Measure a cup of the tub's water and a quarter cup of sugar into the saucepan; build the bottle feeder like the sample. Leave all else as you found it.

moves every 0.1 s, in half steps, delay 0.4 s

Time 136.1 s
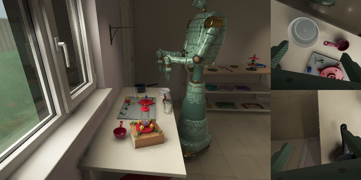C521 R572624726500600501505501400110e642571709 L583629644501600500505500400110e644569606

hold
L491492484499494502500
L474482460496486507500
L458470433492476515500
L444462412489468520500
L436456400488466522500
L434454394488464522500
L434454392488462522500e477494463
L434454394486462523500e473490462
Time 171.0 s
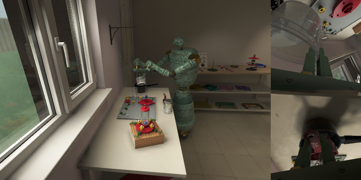C521 R504650718506593464598501518020e561627763 L515633668456561434542449425006e604626685

R502512499487500498500 L500490508489500499500
R502510499489500497500 L500492508489502499500
R502508499489500497500 L501492510487502499500
R502508501489500499500 L499492511487500498500
R502504499492500500500 L499490513485500498500
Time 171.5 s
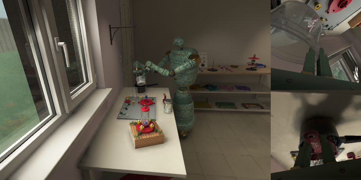C521 R504655718509586449598500518020e565632763 L515632670457555428541441431006e603625686

L499490513485500498500
L499492513484500496500
L500490515482500497500
L501490512487500498500
L503500497507500502500
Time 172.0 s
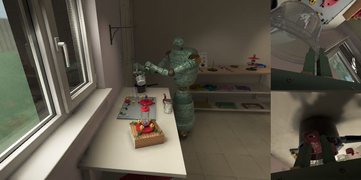C521 R504658718510581443598500518020e567633763 L514630672458547422539432438005e602624689

L505510482526500505500
L507514473536500509500
L507514475536500509500
L506508484522500504500
hold
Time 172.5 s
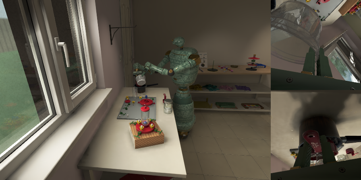C521 R504658718510581443598500518021e567633763 L514629674458541419538427444005e602623691

hold
hold
hold
hold
hold
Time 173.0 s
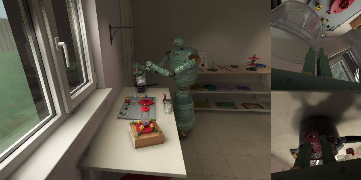C521 R504658718510581443598500518021e567633763 L515632669456557430541443428005e604626686

hold
hold
hold
hold
hold
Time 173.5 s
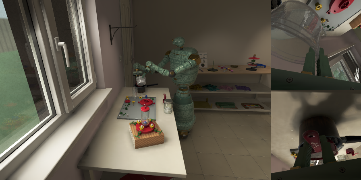C521 R504658718510581443598500518021e567633763 L515632669456557430541443429005e604626686

hold
hold
hold
hold
hold
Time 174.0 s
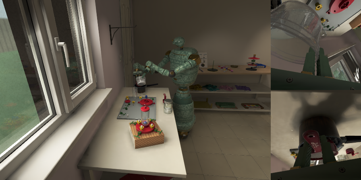C521 R504658718510581443598500518021e567633763 L515632669456557430541443429005e604626687

hold
hold
hold
hold
hold
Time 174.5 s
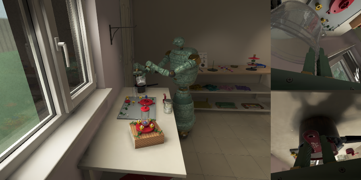C521 R504658718510581443598500518021e567633763 L515632669456557430541443429005e604626687

hold
hold
hold
hold
hold
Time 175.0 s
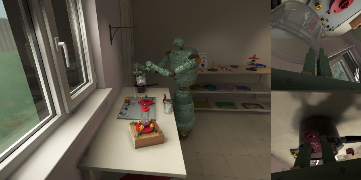C521 R504658718510581443598500518021e567633763 L515632669456557430541443429005e604626687

hold
hold
hold
hold
hold
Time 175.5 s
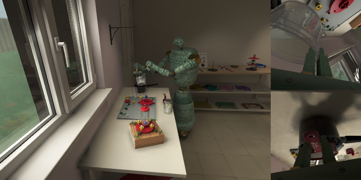C521 R504658718510581443598500518021e567633763 L515632669456557430541443429005e604626687

hold
hold
hold
hold
hold
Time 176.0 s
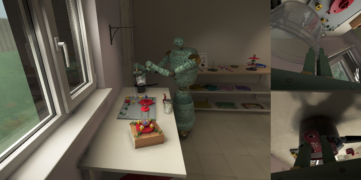C521 R504658718510581443598500518021e567633763 L515632669456557430541443429005e604626687

hold
hold
hold
hold
hold
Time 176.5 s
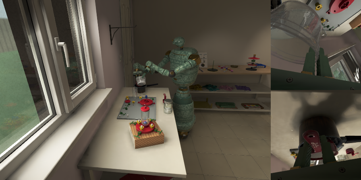C521 R504658718510581443598500518021e567633763 L515632669456557430541443429005e604626687

hold
L501498498502500501500
R497498497500494500500 L505500480511500503500e504504478
R494498493501488502500 L510502462520500505500e510508464
R493498490501486504500 L512504449522500504500
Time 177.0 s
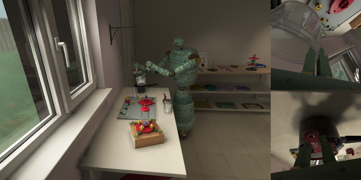C521 R504658718510581443598500518021e567633763 L515632669456557430541443429005e604626687

R492496488501486504500 L512506449522500504500
R491498490501486504500 L513506451523500506500
R489498491501484504500 L511504451523500506500
R489498491501484504500 L511504451522500504500
R491496490501486504500 L513502452522498504500
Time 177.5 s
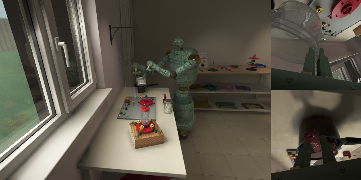C521 R502658716514583446597501526021e564630763 L517633661455565439542455421005e606627681

R493496491505486509500 L520496461516498504500
R496494493506486515500 L532492472511498503500
R498492494507486517500 L559502481511498503500e532538489
R496492495507488517500 L585516486514496504500e548560494
R498492494506490515500 L603528489516494504500
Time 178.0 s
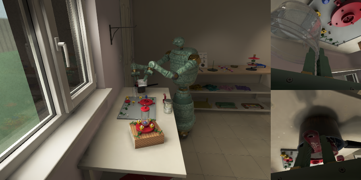C521 R499659713518585451592504540021e558622763 L520635647452574453544474414005e609629672

R499494496506492513500 L606534493518494503500
R498496499505492511500 L605540495518494503500
R499494498505492509500 L605544497518494503500
R499494496503494510500 L606546499518494503500
R499494496503494510500 L604550499518494503500e575552529
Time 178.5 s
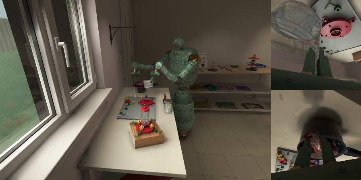C521 R498658712511590459586513550021e559620761 L536638643450577461546485413005e619641671

R499494496505492511500 L599556499518494503500e583548522
R499494496506490513500 L593562498516494504500
R498494494506490513500 L577568501513496502500
R496494495508490514500 L559570502511498501500
R496492495508490514500 L534560503
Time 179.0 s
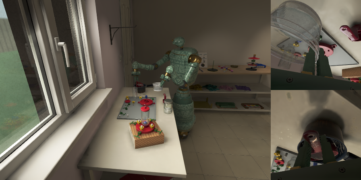C521 R497657711504594465580518557021e560620759 L567651642448581472551503414005e638658679

R499490496507488517500 L515544500
R503488495505488519500 L504522501
R504484493505486524500
R505484490505484526500e518528499
R507482490505486526500 L501500502500498500530
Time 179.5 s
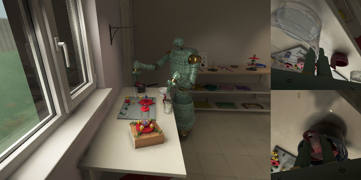C521 R496656709494596473571524566020e562620757 L582668642448582478553512416005e661666682

R508482491507486525500
R509482493506486529500e519532507 L500500500500500500500
R513484494506486536500e524548518 L500500500
R519486495506486542500e529558527
R521486494505484546500e530558533
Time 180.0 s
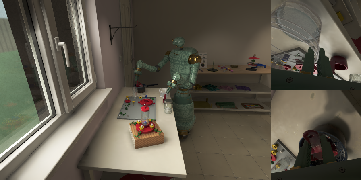C521 R497652707475594476555534576020e567627756 L582670642448583478554512416024e663666682

R521486494505484546500e538554531
R524488495504486545500e545554527
R524492495502486545500e548554530
R522494498501486546500
R523494502499486546500
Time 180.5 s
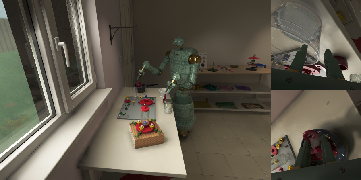C521 R501648705445580476528545585020e574640761 L582670642448583478553512416035e663666682

R525496501499486546500
R525492499498486544500
R516468499499490527500
R506444500
R500432500
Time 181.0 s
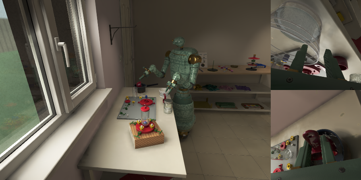C521 R508646704420551468496549587020e587654771 L582670642448583478553512416035e663666682

R498436501
R501460502
R501484502
R500496500
hold
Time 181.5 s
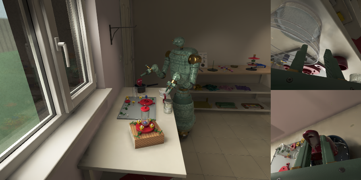C521 R510636704415537463484547587020e590657774 L582670642448583478553512416035e663666682

hold
hold
hold
L502498501
hold
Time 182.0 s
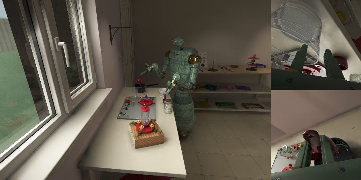C521 R510631704415537464484547587020e588655772 L582670642448583478553512416035e663666682

hold
L500498500
hold
hold
hold
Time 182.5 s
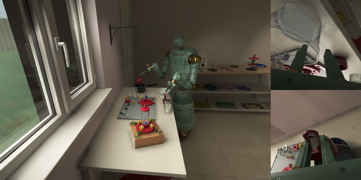C521 R510631704415537464484547587020e588655772 L583670642448583478553512416035e663666682

R498470507498502499500 L501470502
R490444517494504493500e470478484 L502442501
R470440546486512479500e457468481 L502434501
R449452577478522467500e450462485 L501444502
R438470595473526458500 L500462500
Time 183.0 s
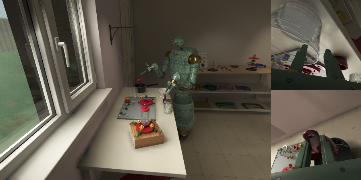C521 R510631704415538464484547587020e588655772 L583670642448583478553512416035e663666682

R432484603470528454500 L500476500
R430494603470530454500 L500486500
R432498603470530454500e432454524 L501492502
R432502603470530454500e429450535
R432504603470530454500e432446538
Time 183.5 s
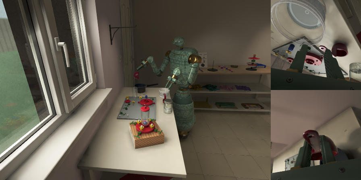C521 R500619719420551468508561579020e577647769 L583656642448582478553512416035e651664684

R436504597471530456500e439444540 L500500500
R442504589474526460500 L500502500
R454502571480520468500 L502502499
R467502553485516477500 L502502499
R483500528492510488500 L502502499
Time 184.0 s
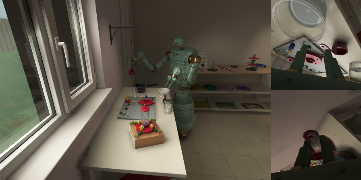C521 R480620749442576469559565548020e560634775 L583654642448582478553512416035e648663685

hold
hold
hold
hold
hold
